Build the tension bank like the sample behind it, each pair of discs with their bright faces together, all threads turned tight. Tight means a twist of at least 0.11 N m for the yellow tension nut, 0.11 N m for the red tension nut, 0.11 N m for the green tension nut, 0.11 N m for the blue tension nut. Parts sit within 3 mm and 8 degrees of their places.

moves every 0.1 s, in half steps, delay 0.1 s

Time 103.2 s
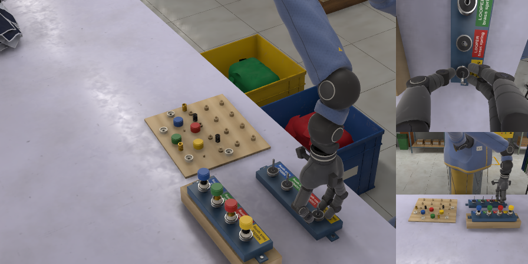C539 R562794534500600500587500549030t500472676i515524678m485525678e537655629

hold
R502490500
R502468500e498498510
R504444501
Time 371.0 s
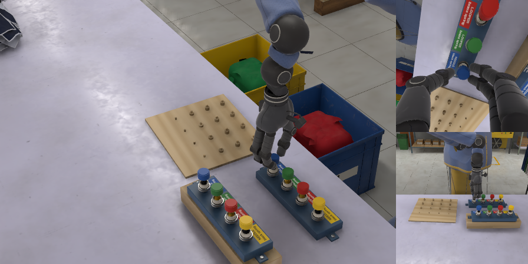C539 R539783577500600500430500429031t500473676i515526678m485526679e527664681

R502496502500466500500
R502496502500436500500
R502496502498414500500e509482498
R502496500498404500500
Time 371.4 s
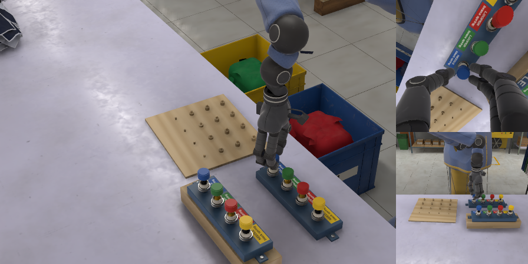C539 R538783577500600500463500407031t500473676i515526678m485526679e528661681

R502496500498402502500
R500498500500402502500
R500498502500400500500
R500496500500400500500
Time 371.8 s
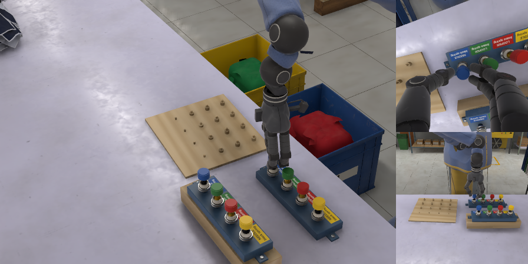C539 R538783577500600500542500409031t500473676i515526678m485526679e531656679

R502496500498402500500
R502496500498402502500
R502496498498402502500
R502496498500400502500
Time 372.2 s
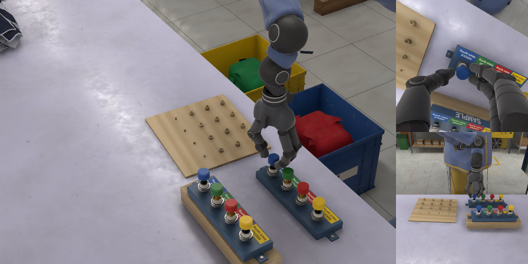C539 R538783577500600500591500459031t500473676i515526678m485526679e533652678

R502496498500400500500
R502496500500400500500
R502496500498402500500
R504496501498402500500
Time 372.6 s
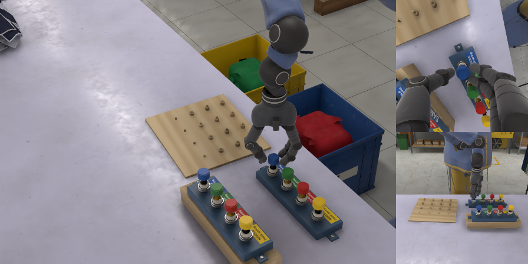C539 R538782576500600500598500521031t500473676i515526678m485526679e536647676

R504498499498402502500
R504498499498400502500
R504496499500400502500
R504496501500402500500
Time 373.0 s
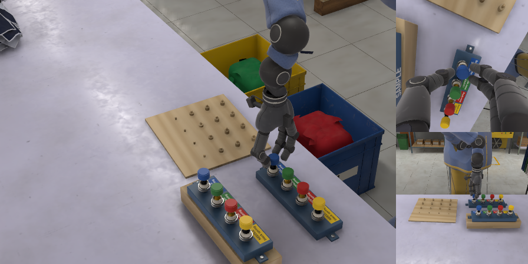C539 R538783576500600500552500585031t500473676i515526678m485526679e539642673

R504496499498402500500
R504496501498402500500
R504496503498400502500
R506496501498400502500
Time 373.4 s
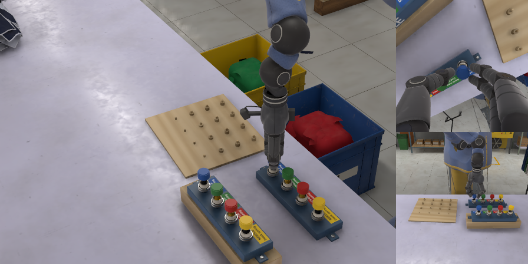C539 R538783576500600500492500600031t500473676i515526678m485526679e542638671

R506496501500400500500
R504496503500402500500
R504496503498402500500
R504496503498402500500
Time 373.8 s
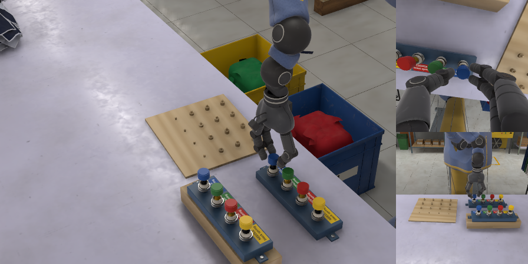C539 R539783576500600500422500563031t500473676i515526678m485526679e546633668

R504496503498402502500
R504498503498400502500
R503498505500410500500t500505500i500494499m500494499e504496493
R504496503500434500500e482520509
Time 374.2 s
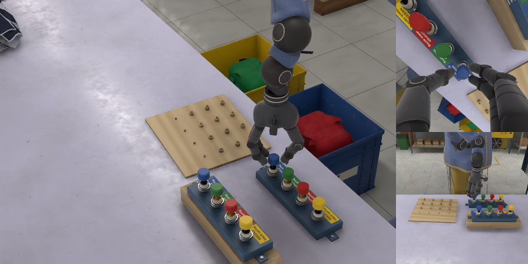C539 R539782577500600500400500501027t500475676i515524678m485524678e550629666

R502498502500460500500i500494500m500494500
R502498502500482500500t500505500i500499500m500495500
Rt500501500m500499500
Rt500506498i500497499m500497499
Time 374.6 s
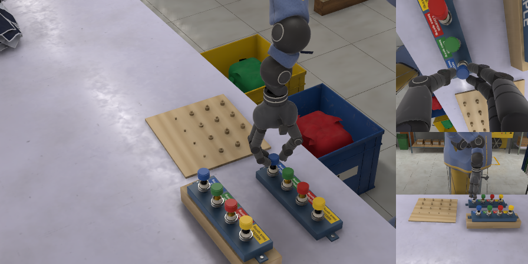C539 R539783577500600500401500489022t500477677i515522678m485520678e548631667

Rt500509496i500492497m500494497
R502496500500516500500t500507497i500493498m500495498
R502496500500546500500t500508498i500492498m500494498
R502496498500574500500i500493498
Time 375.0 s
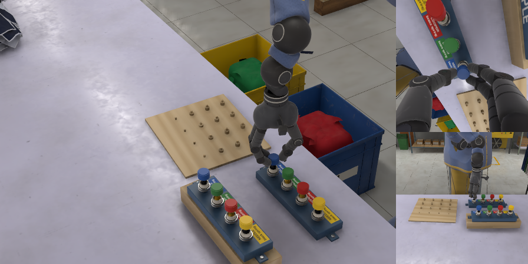C539 R539783577500600500400500503020t500478676i515521678m485520678e547632668

R502496498500590500500t500509497
R502496498500598500500t500510496i500492497m500493498
R502496498502598500500t500512495i500491497
R502496500502598500500m500492497
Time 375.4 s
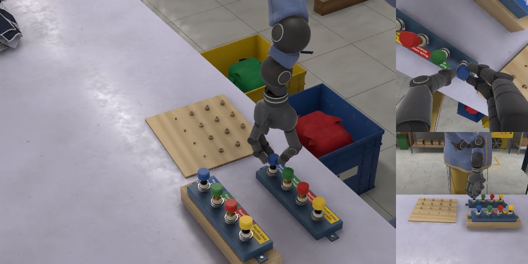C539 R539783576500600500430500572019t500479676i515521678m485519678e543637671

R502496500502600500500
R500496500500600500500t500511496
R500496500500598500500
R502496502500598500500
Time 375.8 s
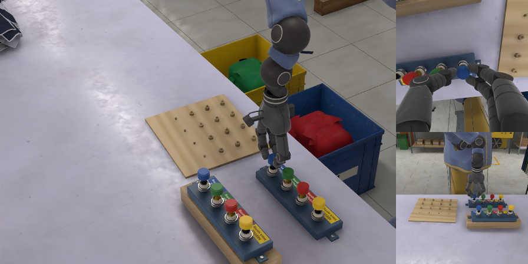C539 R538783576500600500495500600019t500479676i515521678m485519678e539642673

R502496502502600500500
R502496502502600500500
R502496502502600500500
R502496502500598500500
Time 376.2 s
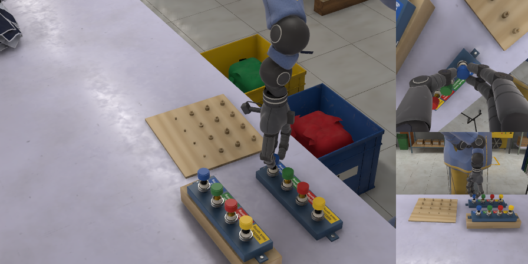C539 R538783576500600500555500583019t500479676i515520678m485519677e536646675

R502496502500598500500
R502496502500598498500
R502496502502600498500
R503496505502600500500
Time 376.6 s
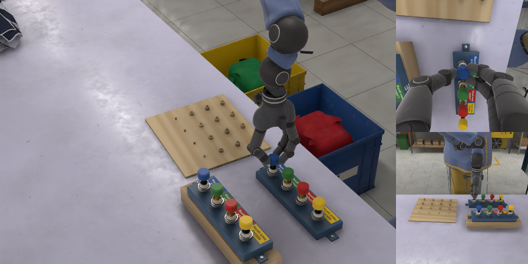C539 R537783576500600500597500526019t500479676i515520678m485519677e534651677

R504496503502598500500e484530509
R504496503500598500500
R503496505500598500500
R505496503500600500500
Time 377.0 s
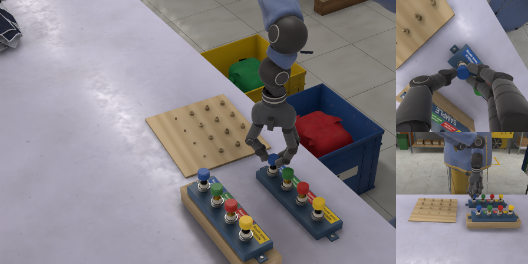C539 R538783577500600500586500448019t500479676i515520678m485519677e531656679

R505496503502600498500
R505496503502600498500
R506496501500598500500
R505496503500598500500
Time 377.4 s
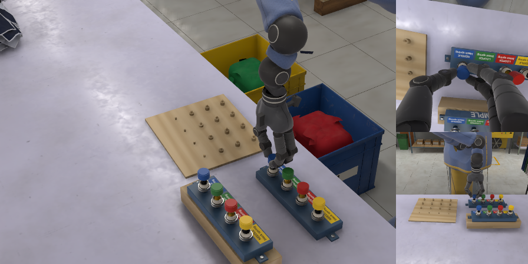C539 R538783577500600500538500408019t500479676i515520678m485519677e529659680

R506496501500598500500
R506496501502598500500
R506496501502600500500
R506496499500598500500t500509497i500492498m500494499e487526506
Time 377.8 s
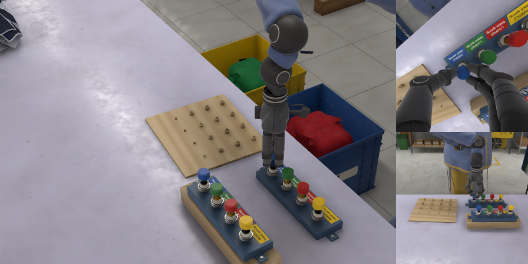C539 R538783577500600500468500405019t500479676i515520678m485519677e528662681

R504496499500580500500t500504499i500497499m500497499
R504496501500558500500t500499500i500501500m500501500
R504496501500532500500t500498500i500502500m500502500
Rt500497500i500503500m500503500
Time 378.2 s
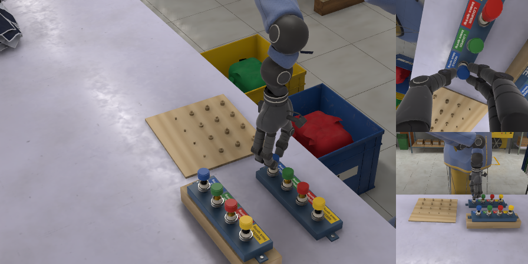C539 R539783577500600500430500428022t500477676i515522678m485521678e527665681

Rt500496500i500504500m500503500
hold
R502496500500498500500m500502500
R502496500500474500500m500502500
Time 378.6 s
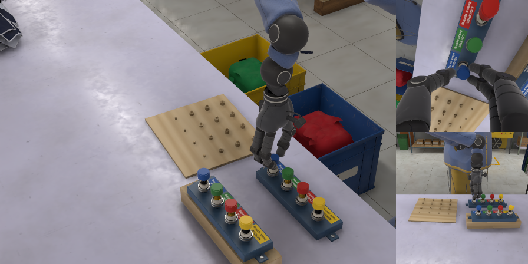C539 R539783577500600500430500428029t500474677i515526678m485524678e527665681

R502498500500440500500t500499500
R502498502500416500500e511478496
R502496502498406502500m500501500
R502496502498402502500
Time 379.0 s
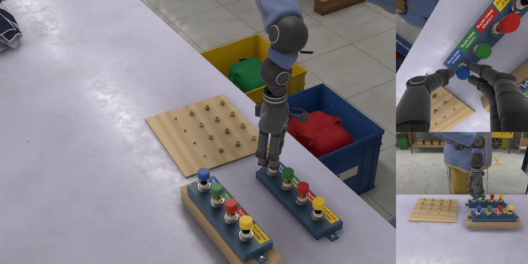C539 R538783577500600500486500401031t500473677i515526678m485526678e529661681

R500496500500402500500
R500496500500402500500
R502498500500402500500
R502496500498400500500
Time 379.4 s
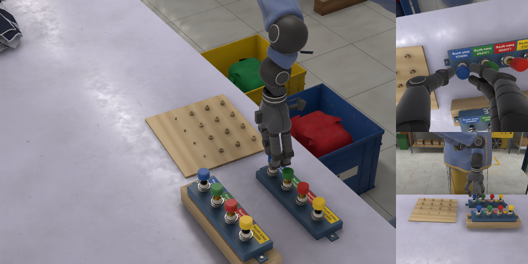C539 R538783577500600500554500416031t500473677i515526678m485526678e531656679

R500496500498400502500
R502496500498402502500
R502496498500402502500
R502496498500400500500
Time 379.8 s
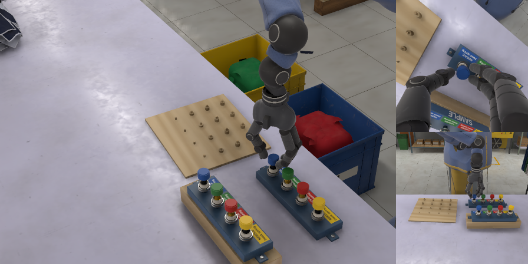C539 R538783577500600500596500473031t500473677i515526678m485526678e533652678

R502498498500400500500
R502496500498402500500
R504496501498402500500
R504496499498402502500
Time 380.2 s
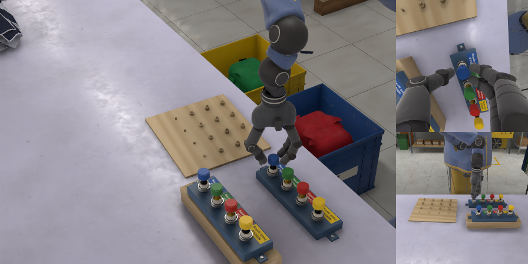C539 R538783576500600500590499543031t500473677i515526678m485526678e536648676

R504498499498400502500
R504496499500400502500
R504496499500402500500
R504496501500402500500
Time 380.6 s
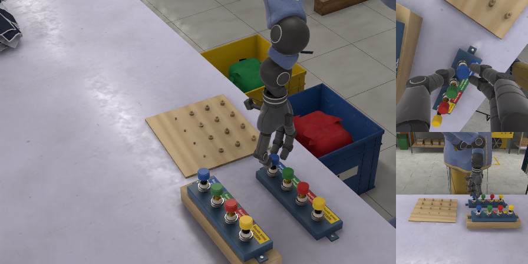C539 R538783576500600501539499592031t500473677i515526678m485526678e539642673

R504496501498400500500
R505496503498400500500
R505496503498402500500
R504496501498402500500
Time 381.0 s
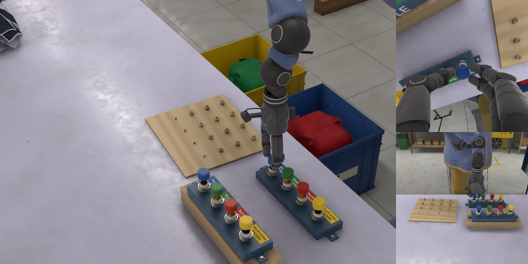C539 R538783576500600500477500597031t500473677i515526678m485526678e543638671

R504496501498402502500
R504496503498400502500
R505496503498402500500
R504498503500402500500
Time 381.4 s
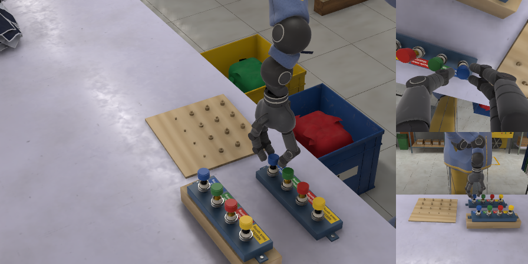C539 R539783576500600500414500551031t500473677i515526678m485526678e546633669

R504498503500400502500
R504496503498406502500t500505500i500495500m500495500e506492491
R504496503498430500500e483518513
R501498504500454500500t500505500i500495500m500495500e477526514
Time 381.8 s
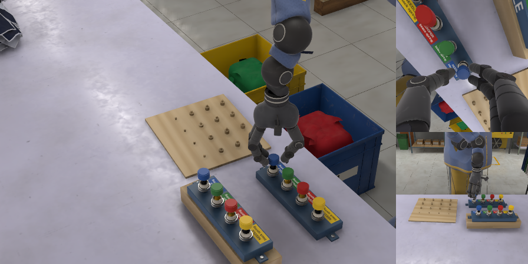C539 R539782576500600500400500499025t500476677i515523678m485523678e548631668

R502500502500478500500t500505500i500499500m500495500
Rt500501500i500499500m500499500
R504496501t500509497i500494498m500495498
Rt500513495i500490497m500491497
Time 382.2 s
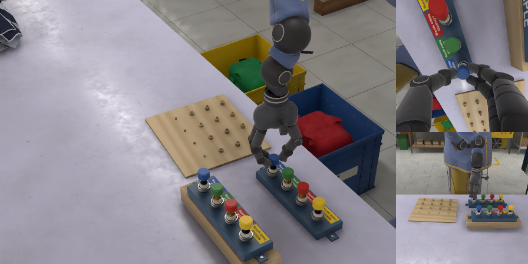C539 R539783577500600500401500489019t500479676i515521678m485520678e547632668

R502496500500500500500t500512495
R502496500t500512495i500490497m500491497
R502496500500524500500
R502496500500556500500t500514494i500490496m500490496
R502496500500582500500t500513495i500491497m500491497
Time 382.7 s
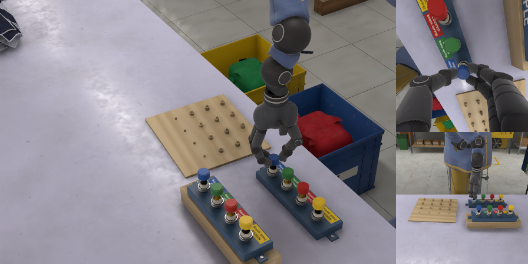C539 R539783576500600500400500501018t500479676i515520678m485519678e546634669

R502496500502594500500t500515494i500489496m500490496
R502496498502598500500t500517493i500488496m500488496
R502496498502598500500t500518492i500487495m500488495
R502496500500598500500t500519492i500486495m500486495
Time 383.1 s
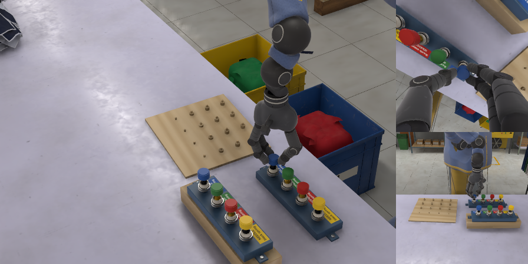C539 R539783576500600500428500569018t500479676i515520678m485519677e542638671

R502496500500600500500
R500494502500600500500
R500494502502598500500
R502496502502598500500
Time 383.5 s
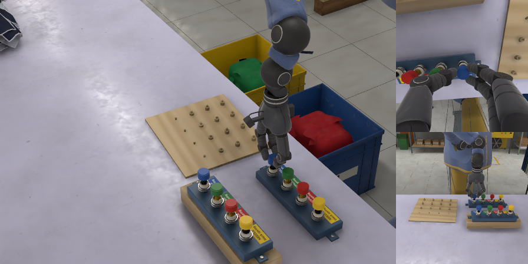C539 R538783576500600500492500600017t500479676i515519677m485519677e538643674

R502496502502600500500
R502494502500600500500
R502496502500600500500
R502496502500598500500
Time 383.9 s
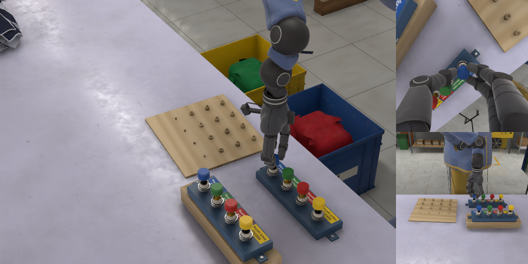C539 R538783576500600500552500585017t500479676i515519677m485519677e535648676

R502494502502598498500
R504494503502600498500
R504496503502600500500
R503494505500598500500
